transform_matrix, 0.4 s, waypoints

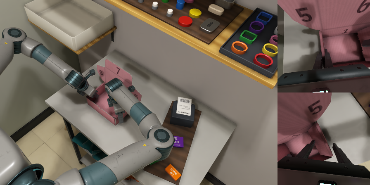R 612 -52 49, 12 0 -99, -57 -82 -7, 81. L 628 147 31, 42 0 -91, -1 -100 0, 9. Base. Camera 88 -530 1142, 51 35 -78, 62 -78 6
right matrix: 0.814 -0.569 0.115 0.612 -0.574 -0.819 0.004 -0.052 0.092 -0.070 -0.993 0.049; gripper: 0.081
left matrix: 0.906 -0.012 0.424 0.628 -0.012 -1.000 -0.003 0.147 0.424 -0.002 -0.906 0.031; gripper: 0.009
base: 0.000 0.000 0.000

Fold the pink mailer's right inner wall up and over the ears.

right matrix: 0.921 -0.279 0.270 0.627 -0.290 -0.957 -0.002 -0.066 0.259 -0.076 -0.963 0.031; gripper: 0.057
left matrix: 0.906 -0.011 0.424 0.628 -0.011 -1.000 -0.003 0.146 0.424 -0.002 -0.906 0.027; gripper: 0.000
base: 0.000 0.000 0.001
